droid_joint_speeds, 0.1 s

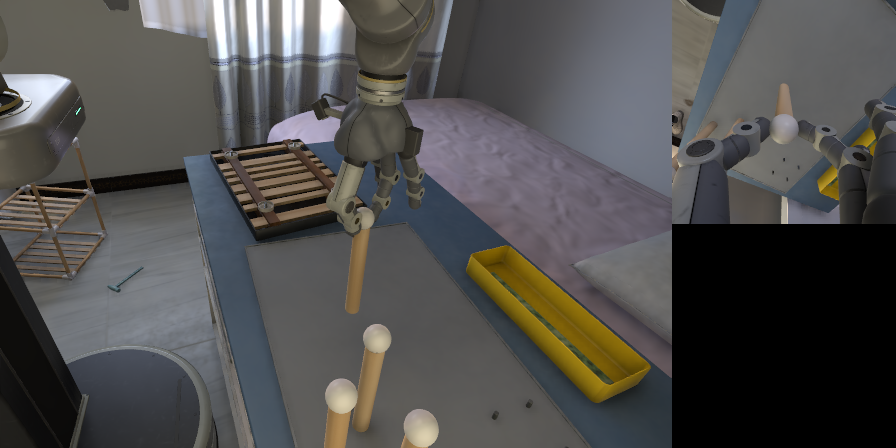R joints 19 34 -3 96 -13 58 -73, 596 -209 1034, 0 0 -100, 82 58 0, 26, tips 0 -26 175, 30 97 175, 0 23 178, -30 98 175. Torso joints 852. Base. Camera 406 -676 1366, 25 78 -57, 96 -25 7

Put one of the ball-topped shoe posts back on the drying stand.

[-0.25, -0.19, 0.27, 0.30, -0.14, -0.20, -0.29, 0.93, 0.000, 0.000, 0.000, 0.000, 0.000, 0.000, 0.000, 0.000, 0.000, 0.000, 0.000, 0.000, 0.000, 0.000, 0.000, 0.00]
